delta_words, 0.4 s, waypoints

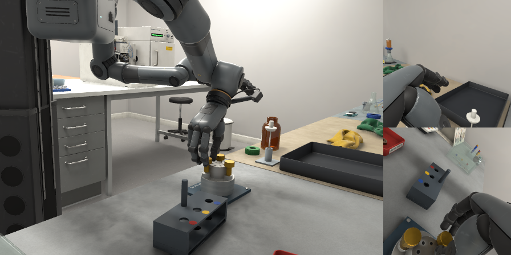R 50 241 769, 0 100 0, -60 0 -80, 26, tips 17 25 123, 25 68 125, 6 69 125, -13 41 66. L 163 122 1130, 45 64 -63, -89 32 -32, 96, tips 17 13 122, 29 -106 123, 6 -107 125, -18 -107 121. Base. Camera 337, 1 21 98, 100 -4 0

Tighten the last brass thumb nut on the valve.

R near 1 cw 7 close 10t501511497i499492499m500492498r500500500 L right 0
